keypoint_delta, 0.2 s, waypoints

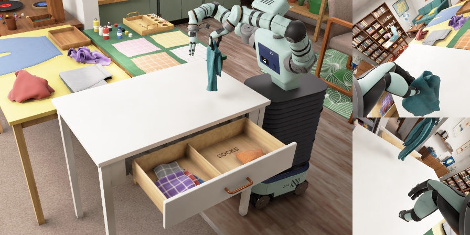R 111 880 2021, 0 100 0, -21 0 -98, 40, tips 13 13 105, 18 66 105, 4 65 105. L 200 741 1763, -5 99 16, 95 0 32, 4, tips 12 -26 106, 18 -42 106, 4 -43 106. Base. Camera 1853, 1 55 84, 100 -2 0

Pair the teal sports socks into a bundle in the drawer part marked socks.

R500500500500500505498500496t500500500i500500500m500500500 L500501500496499498505499501t503470488i498517492m500508495 B500501500
